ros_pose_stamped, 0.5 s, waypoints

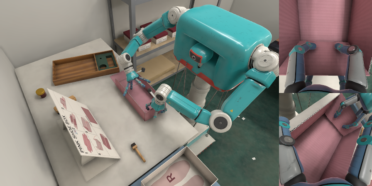R 386 -188 69, -1 71 -71, 100 1 -1, 126, tips 0 -97 107, 104 0 100, 0 101 104, -102 0 102. L 386 -15 44, -2 -23 -97, -70 -69 17, 66, tips 0 40 123, 40 0 123, 0 -40 123, -40 0 123. Base. Camera 829 448 927, -38 -54 -75, -81 58 0
right_pose: {position: {x: 0.3864, y: -0.1881, z: 0.0685}, orientation: {x: -0.651, y: -0.656, z: -0.267, w: 0.275}}
right_gripper: {position: 0.1261}
right_thumb: {thumb_x: 0.0000, thumb_y: -0.0968, thumb_z: 0.1073}
right_index: {index_x: 0.1039, index_y: 0.0000, index_z: 0.1004}
right_middle: {middle_x: 0.0000, middle_y: 0.1009, middle_z: 0.1039}
right_ring: {ring_x: -0.1024, ring_y: 0.0000, ring_z: 0.1022}
left_pose: {position: {x: 0.3857, y: -0.0155, z: 0.0440}, orientation: {x: 0.918, y: -0.380, z: 0.035, w: 0.110}}
left_gripper: {position: 0.0665}
left_thumb: {thumb_x: 0.0000, thumb_y: 0.0399, thumb_z: 0.1230}
left_index: {index_x: 0.0401, index_y: 0.0000, index_z: 0.1228}
left_middle: {middle_x: 0.0000, middle_y: -0.0400, middle_z: 0.1235}
left_ring: {ring_x: -0.0397, ring_y: 0.0000, ring_z: 0.1229}
base: {forward: 0.0000, left: 0.0000, turn_left: 0.000}

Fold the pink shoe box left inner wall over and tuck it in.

right_pose: {position: {x: 0.3872, y: -0.1880, z: 0.0646}, orientation: {x: -0.650, y: -0.654, z: -0.268, w: 0.277}}
right_thumb: {thumb_x: 0.0000, thumb_y: -0.0925, thumb_z: 0.1112}
right_index: {index_x: 0.1050, index_y: 0.0000, index_z: 0.0988}
right_middle: {middle_x: 0.0000, middle_y: 0.1008, middle_z: 0.1037}
right_ring: {ring_x: -0.1022, ring_y: 0.0000, ring_z: 0.1023}
left_pose: {position: {x: 0.3863, y: -0.0116, z: 0.0180}, orientation: {x: 0.923, y: -0.384, z: -0.005, w: 0.014}}
left_thumb: {thumb_x: 0.0000, thumb_y: 0.0404, thumb_z: 0.1230}
left_index: {index_x: 0.0391, index_y: 0.0000, index_z: 0.1238}
left_middle: {middle_x: 0.0000, middle_y: -0.0408, middle_z: 0.1236}
left_ring: {ring_x: -0.0394, ring_y: 0.0000, ring_z: 0.1228}
base: {forward: 0.0001, left: 0.0000, turn_left: 0.000}
